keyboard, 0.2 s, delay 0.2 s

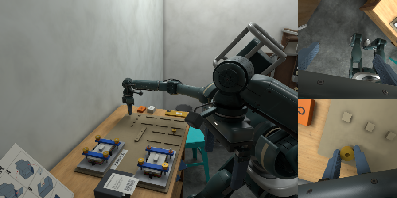R -148 604 1226, 1 100 1, 30 1 -95, 27. L 155 314 361, 0 100 0, -18 0 98, 110. Base. Camera 649, -1 39 92, 100 3 0

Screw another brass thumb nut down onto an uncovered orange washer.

R> d12 r11 s38 q20 x3
